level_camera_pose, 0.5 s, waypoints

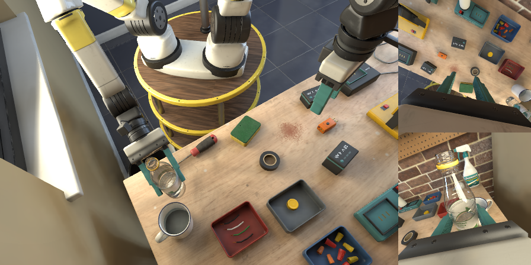R -142 614 216, 49 41 -77, -86 9 -50, 59. L 237 465 349, 0 100 0, -72 0 -69, 50. Camera 745, -9 85 52, 99 11 0
R464654304549541423414509450059 L559616337500600500428500431050

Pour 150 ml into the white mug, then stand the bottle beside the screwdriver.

R460664305548542423415500447049
